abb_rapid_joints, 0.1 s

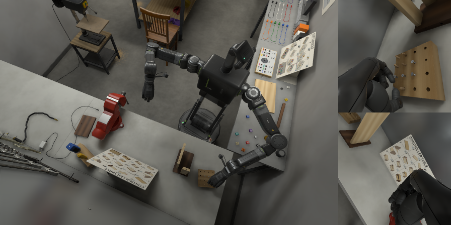R joints 95 80 -66 118 93 -78 2, 399 -331 331, 10 -14 -98, 82 58 0, 0, tips 21 44 80, 18 47 124, 6 44 74, -10 40 66, -23 39 60. L joints 75 59 -94 88 58 -32 13, 571 337 54, 20 18 -96, -87 49 -9, 5, tips 18 -33 106, 18 -62 108, 6 -44 74, -10 -40 66, -21 -39 60. Torso joints 376. Base. Camera 785 110 1380, -33 -24 -91, -57 82 -1
T_ROB_R: MoveAbsJ [94.9,79.9,-66.1,118.1,93.0,-78.3,1.7], vmax, fine, tool0;
T_ROB_R: g_MoveTo 0.0;
T_ROB_R: Set_thumb [21.1,44.2,80.3];
T_ROB_R: Set_index [17.5,46.9,124.2];
T_ROB_R: Set_middle [5.8,43.7,74.5];
T_ROB_R: Set_ring [-10.2,39.9,66.0];
T_ROB_R: Set_little [-22.6,39.2,60.1];
T_ROB_L: MoveAbsJ [74.7,59.1,-94.3,87.9,57.9,-31.6,12.9], vmax, fine, tool0;
T_ROB_L: g_MoveTo 5.2;
T_ROB_L: Set_thumb [17.6,-32.5,106.2];
T_ROB_L: Set_index [18.0,-61.9,108.2];
T_ROB_L: Set_middle [6.3,-43.6,74.3];
T_ROB_L: Set_ring [-9.8,-40.5,65.8];
T_ROB_L: Set_little [-21.3,-39.1,59.8];
Set_torso [376.2];
Set_base [0.0,0.0,0.0];

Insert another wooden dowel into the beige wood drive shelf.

T_ROB_R: MoveAbsJ [94.8,80.0,-66.2,118.2,92.9,-78.1,1.7], vmax, fine, tool0;
T_ROB_R: Set_thumb [21.7,43.6,80.6];
T_ROB_R: Set_index [17.3,47.5,125.3];
T_ROB_R: Set_middle [5.8,43.7,74.4];
T_ROB_R: Set_ring [-10.3,39.9,65.9];
T_ROB_R: Set_little [-22.4,39.3,60.5];
T_ROB_L: MoveAbsJ [74.3,58.2,-96.0,86.3,57.0,-29.6,13.9], vmax, fine, tool0;
T_ROB_L: g_MoveTo 5.4;
T_ROB_L: Set_thumb [17.6,-32.3,106.2];
T_ROB_L: Set_index [17.9,-61.9,108.1];
T_ROB_L: Set_middle [6.2,-43.8,73.8];
T_ROB_L: Set_ring [-9.8,-40.5,65.7];
T_ROB_L: Set_little [-21.1,-39.4,59.4];
Set_torso [377.6];
Set_base [-0.1,0.1,0.0];
